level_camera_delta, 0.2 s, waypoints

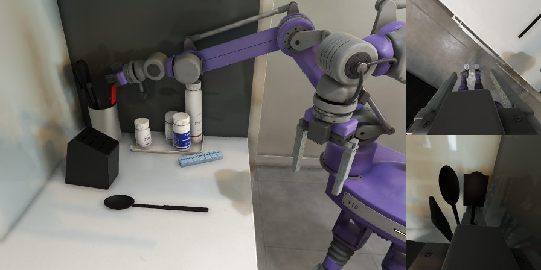R -364 403 972, -94 31 16, 17 0 99, 9. L 224 395 484, 0 100 0, -65 0 76, 80. Camera 621, 0 53 85, 100 0 0

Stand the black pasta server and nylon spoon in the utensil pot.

R500500500500500500515 L499500500
